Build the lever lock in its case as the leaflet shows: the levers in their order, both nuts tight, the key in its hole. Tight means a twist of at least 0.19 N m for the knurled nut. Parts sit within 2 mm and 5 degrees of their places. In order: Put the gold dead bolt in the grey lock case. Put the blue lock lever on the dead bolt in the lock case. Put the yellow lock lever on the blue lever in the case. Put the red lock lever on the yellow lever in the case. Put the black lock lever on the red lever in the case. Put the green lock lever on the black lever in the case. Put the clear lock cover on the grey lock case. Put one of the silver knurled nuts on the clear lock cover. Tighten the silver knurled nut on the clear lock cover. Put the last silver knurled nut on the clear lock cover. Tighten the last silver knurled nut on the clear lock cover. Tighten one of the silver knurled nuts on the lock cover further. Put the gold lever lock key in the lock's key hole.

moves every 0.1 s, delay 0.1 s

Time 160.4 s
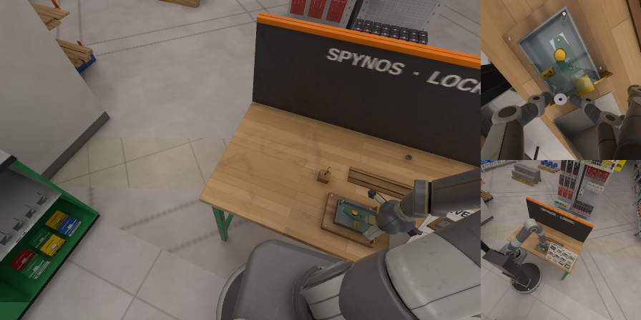C558 R619702304500600500571500570032t500471676i530622659m500527678r470621660e603541270 E517558

R500500500500448500500
R500500500500448500500i500501499
R500500500500448500500e513507483
R500500500500448500500
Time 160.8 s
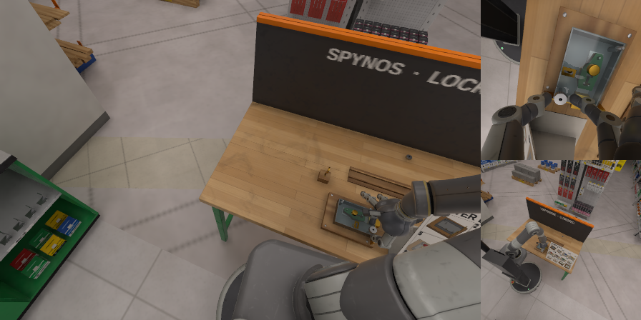C558 R619702304500600501499499600033t500471676i530624657m500527678r470624657e608543263 E517558

R500500499500449500500
R500500500500449500500
R499500500499448500500
R500500500500449500500e510507487
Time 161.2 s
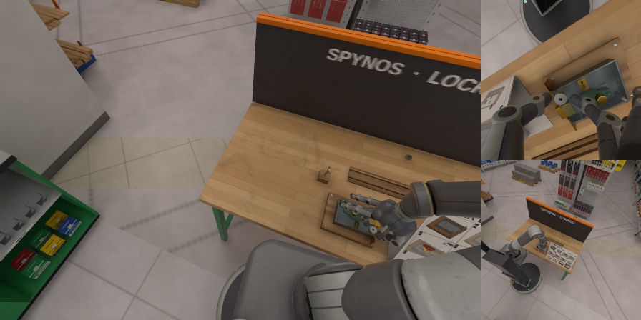C558 R619702304500600500427500569033t500471676i530625657m500527678r470624657e612546257 E517558

R500500500500450500500t500502500m500498500
R500501499500451500500t500505500m500496500
R500502500500451500500m500496500e507507490
R501501500500466500500t500505500m500496500
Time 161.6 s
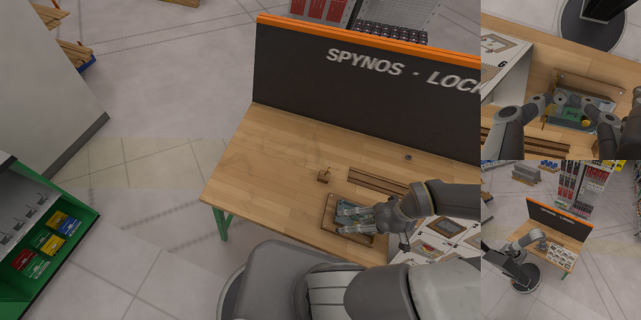C558 R619702304500600500400500499028t500473676i530625657m500524678r470624657e616549252 E517558

R500500500500486500500t500505500m500496500
R500500500t500499500m500496500
Rt500502499i500499501m500496499
R500500500500502500500t500506498i500494505m500492497r500497503
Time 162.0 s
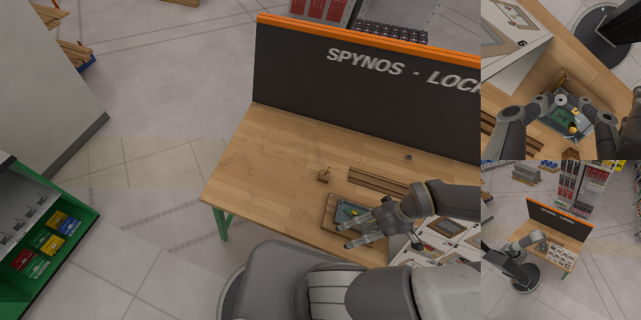C558 R619702304500600500403500477022t500476676i530625657m500521678r470624657e616549252 E517558

R500500500500516500500t500510497i500493506m500487495r500492507
R500500500500536500500i500492506r500491508e496496506
R499500500500547500500t500510497i500492506m500487495r500490508
R499500501500549500500i500492506r500492506
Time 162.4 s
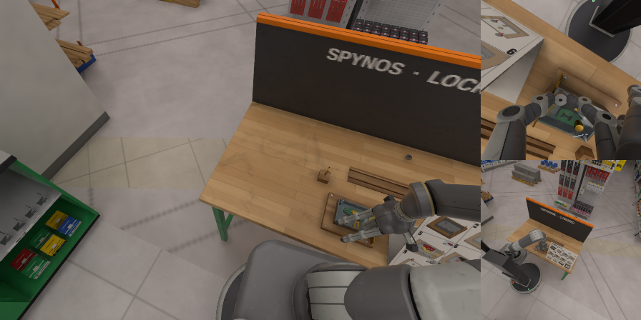C558 R619702304500600500401500513019t500477675i530617663m500520677r470617664e614548254 E517558

R499499501500550500500i500492505r500494504e493494511
R499499500500551500500i500492505r500496503
R500500500500552500500i500492505r500497502
R500500501500552500500i500492505r500496502e491495512
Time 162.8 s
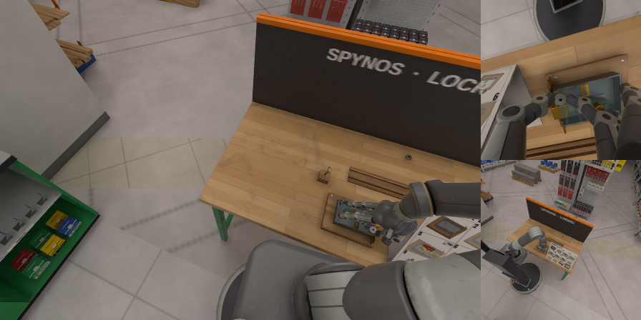C558 R619703304500600500439500579019t500477676i530607670m500519677r470609669e611545260 E517558

R500499501500552500500i500492505r500499501
R500499500500552500500i500492504r500498501
R500500500500552500500r500497502
R500500500500552500500r500498501
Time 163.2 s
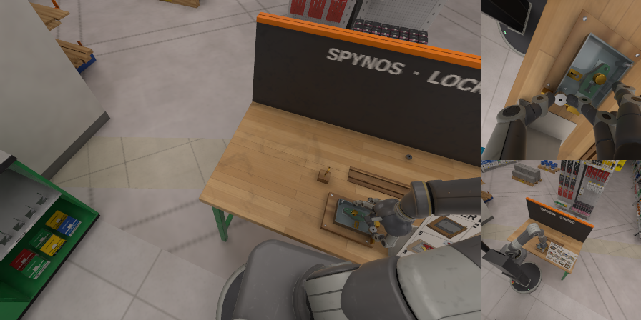C558 R619702304500600500514500599019t500478676i530598675m500519677r470606671e606543266 E517558

R500499500500552500500i500498501m500487496r500498501
R500499500500552500500e492496511
R500500500500552500500t500505499m500493498
R500500499500552500500t500499500i500501500m500500499r500501500
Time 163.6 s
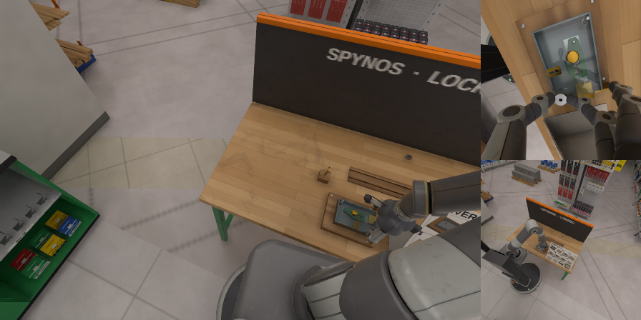C558 R619702304500600500581500558019t500478676i530595676m500520678r470604673e602541272 E517558

R500499500500540500500t500498500m500501500
R500500500500518500500t500497500m500502500
Rt500496500m500503500
R500500499500500500500t500496500m500504500
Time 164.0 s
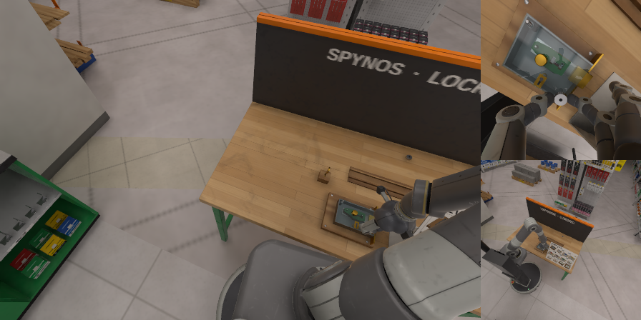C558 R619703304500600500599500515024t500475676i530596676m500522678r470605672e600541275 E517558

Ri500506496r500505496
Ri500515491m500503500r500510493
R500499500500487500500t500499500i500520487
R500499500500466500500t500499500i500516490r500517487
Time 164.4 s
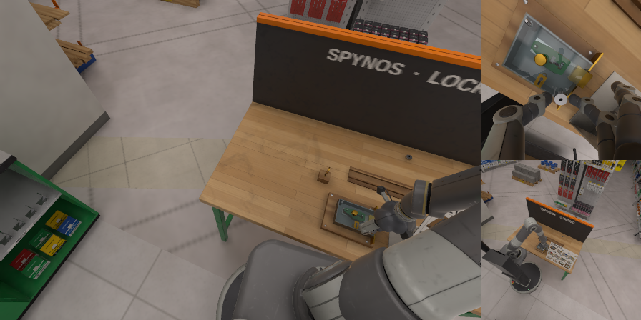C558 R619702304500600500598500518031t500472676i530606671m500526678r470608670e600541274 E517558

R500499500500452500500i500513491r500512490
R500499500500448500500i500509493
R499500501500448500500r500505495
R499500501500448500500i500502498e513505483
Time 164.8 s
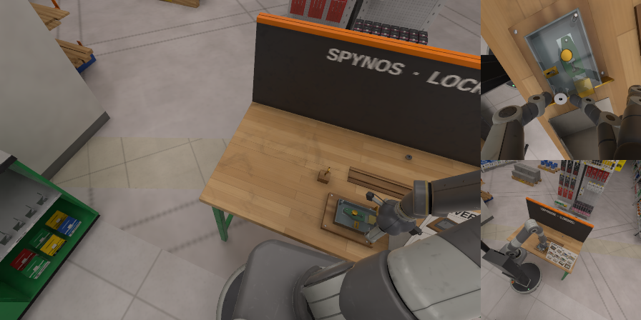C558 R619702304500600500562500578032t500471676i530622659m500527678r470621660e604542269 E517558

R500500500500448500500i500503497r500503498
R501500499500448500500i500504496
R499500500500448500500
R499500500500449500500
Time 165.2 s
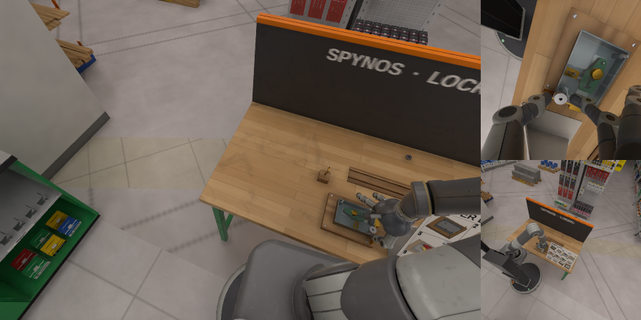C558 R619702304500600500486500599032t500471676i530622660m500527678r470625657e609544262 E517558

R500500500500449500500i500503497
R500500500500448500500e510508485
R500500500500449500500
R500500499500450500500
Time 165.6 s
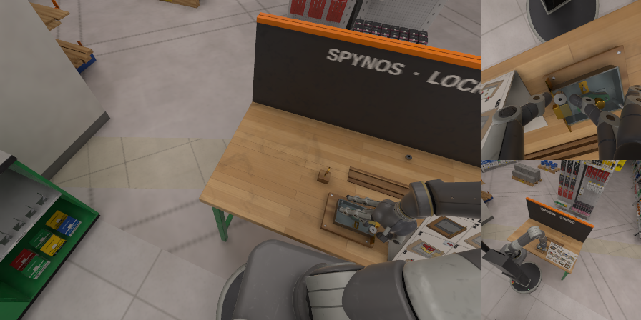C558 R619702304500600500420500559032t500471676i530621660m500527678r470625657e613547255 E517558

R500501499500451500500t500505500m500496500
R501501500500451499500
R501501500500458499500t500505500m500496500e507506492
R499501501500478500500t500505500m500496500
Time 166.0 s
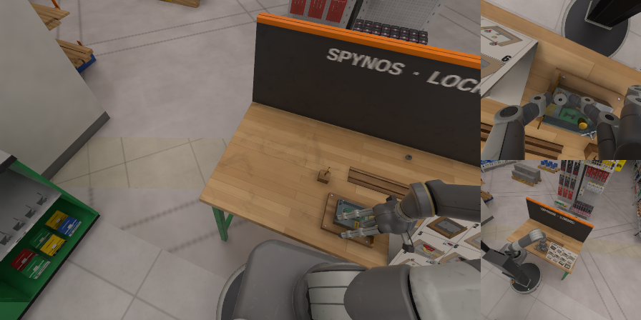C558 R619702304500600500401500489026t500475676i530621661m500523678r470625657e616549251 E517558

R500500500t500505500m500496500
R500500500500500500500t500501500m500500501
Rt500504498i500503497m500495498r500499501
R499500500t500507497i500499501m500489496r500495504
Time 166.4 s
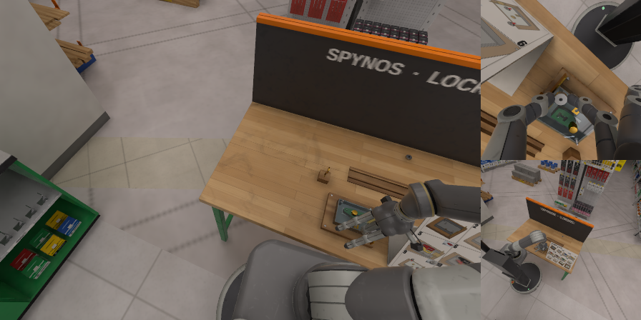C558 R619702304500600500403500477022t500477676i530621661m500522678r470625657e617550251 E517558

R499500500500508500500t500510496i500495504m500486494r500491507
R499500500500527500500i500493505m500487495r500492506
R499499500500544500500t500510497i500492506r500492506
R499499500500550500500i500492505r500492505
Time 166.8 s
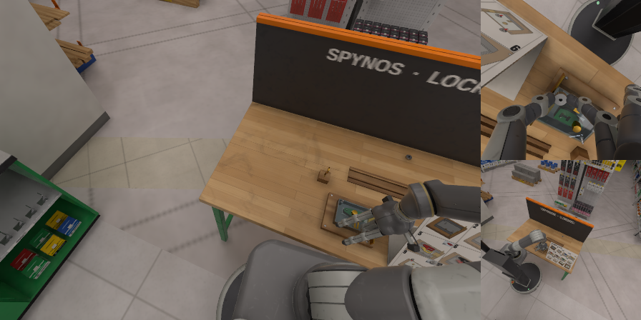C558 R619703304500600500400500505019t500478676i530614666m500520677r470616664e615548254 E517558

R499500501500550500500i500492505r500492505e494496509
R499499501500551501500i500493504r500492505
R500499500500552501500i500493504r500492505
R500500501500552500500i500493504r500492505
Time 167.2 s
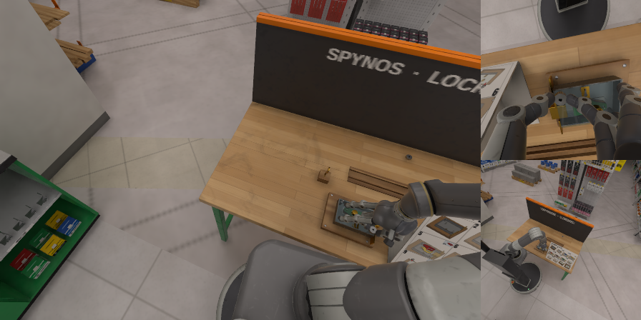C558 R619702304500600500433500574019t500478676i530605671m500520677r470606670e612546258 E517558

R500499501500552500500i500494503r500491504
R500499501500552500500
R500500501500552500500i500497501r500495502
R500499500500552500500i500497501e491495512
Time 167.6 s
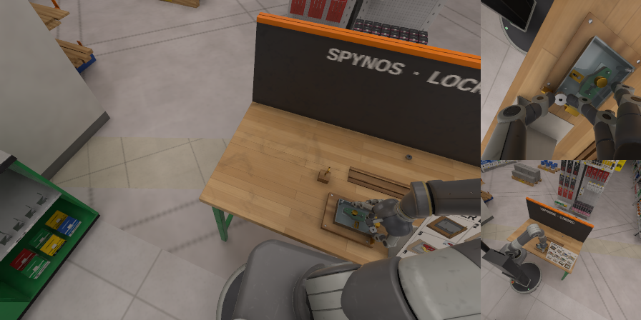C558 R619702304500600500506500600019t500478676i530598675m500520677r470596675e607543265 E517558

R500499500500552500500
R500500500500552500500
R500500500500552500500t500507498i500499500m500491497
R500499500500552500500t500502499i500501500m500497499
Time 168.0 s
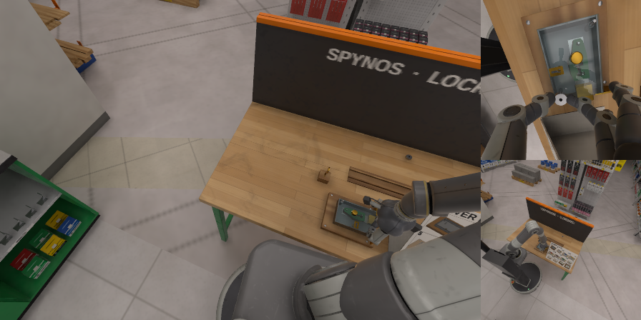C558 R619703304500600500576500565019t500478676i530596676m500520677r470595676e603542271 E517558

R500499500500546500500t500499500i500501500m500501500
R500500500500527500500t500497500m500502500
Rt500496500m500503500
Rt500495500i500502499m500504500r500502499
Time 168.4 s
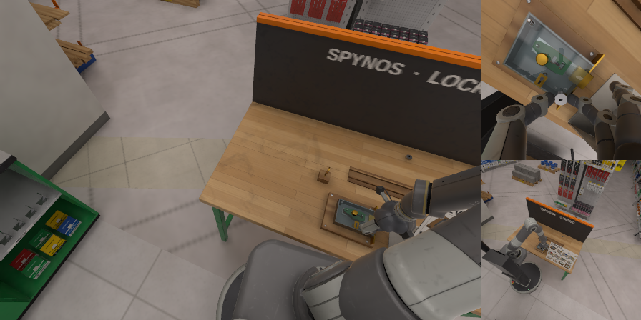C558 R619702304500600500599500515023t500476676i530597676m500522678r470595676e600541275 E517558

Ri500515492m500504500r500515492
R500500500500500499500t500497500i500520488r500520489
R500499500500494500500i500520486r500520488e502500495
R500499500500473500500i500512491r500514490
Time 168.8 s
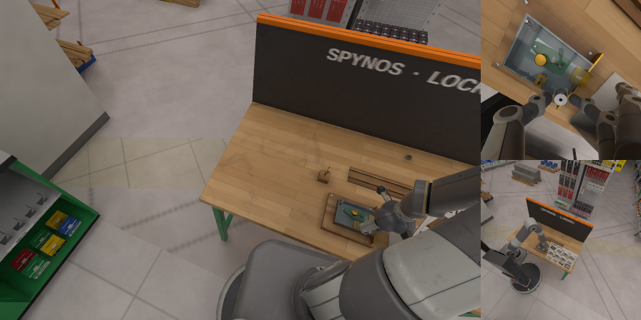C558 R619702304500600500599500517032t500471676i530612667m500526678r470611668e600541274 E517558

R500499499500455500500i500509493r500510492
R499499500500449500500i500505495
R499500500500448500500i500503497r500504496e513504483
R500500500500448500500r500502498
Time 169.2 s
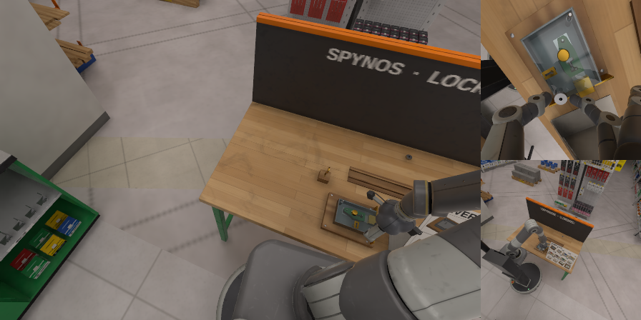C558 R619702304500600500567500574032t500471676i530622659m500526678r470623658e605542268 E517558

R500500500500448500500i500503497
R500500501500448500500i500503497
R499500500500448500500
R500500500500449500500i500503497
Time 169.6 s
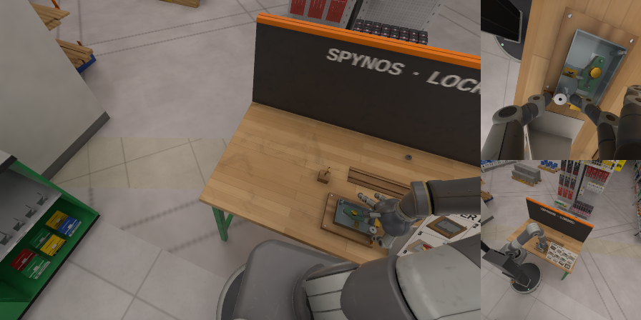C558 R619702304500600500493500600032t500471676i530620661m500526678r470624657e609544261 E517558

R500500499500448500500i500503497e511507485
R500500500500448500500i500503497
R500500500500449500500i500503497
R500500500500450500500i500503497e507507488
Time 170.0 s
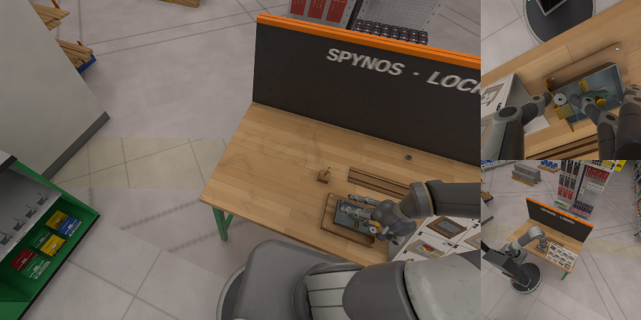C558 R619702304500600500423499564032t500471676i530618663m500526678r470624657e613547256 E517558

R500500499500450499500t500506500i500507493m500496501
R500501500500450499500
R500501500500455500500m500495500e508507491
R501501500500472500500m500494500
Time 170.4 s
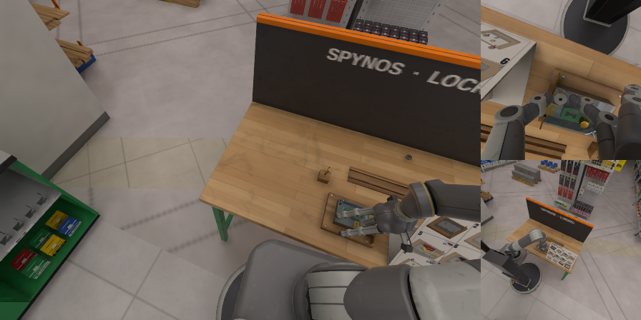C558 R619702304500600500400500493026t500475676i530618663m500523679r470624657e616549251 E517558

Rt500503499i500506495m500496499r500499501
Rt500506498i500503498m500492497r500495504
Rt500509496i500498502m500487494r500493506
R500500500500504500500i500492506r500492506
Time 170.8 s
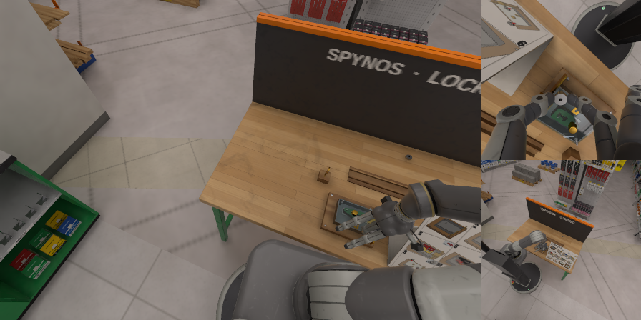C558 R619702304500600500403500477020t500477676i530621660m500520678r470622659e617550251 E517558

R499500500500521500500t500510497i500492506m500486495r500492506e493494512
R499499501500540500500i500492506r500492506
R499499501500549500500i500492505r500492505
R500499500500552500500i500492505m500487496r500492505
